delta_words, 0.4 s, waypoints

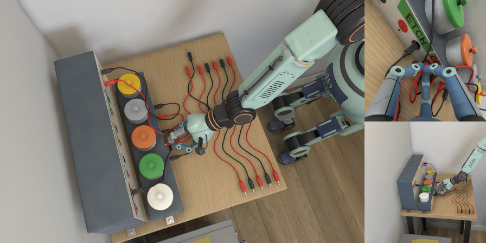R -50 979 280, -76 61 -20, -52 -40 76, 3, tips 0 -11 146, 3 2 142, -11 8 146. Camera 1026, -2 94 33, 100 2 0

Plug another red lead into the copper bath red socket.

R left 6 down 2 near 1 tipaway 0 close 3t500512494i493496496m514489491
